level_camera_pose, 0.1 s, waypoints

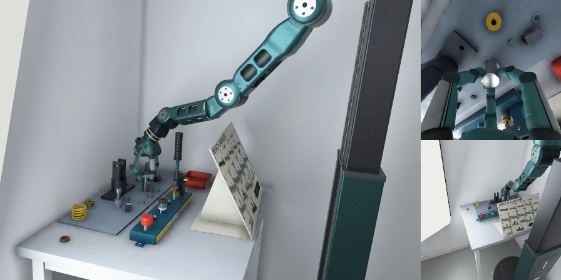R -197 508 1333, 0 100 0, 100 0 0, 28, tips 0 -22 152, 19 11 152, -19 11 152. Base. Camera 563, 2 25 97, 100 -8 0
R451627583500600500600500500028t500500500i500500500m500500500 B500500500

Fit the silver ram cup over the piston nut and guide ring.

R451625583500600500600500500012t500520490i475486484m525486484
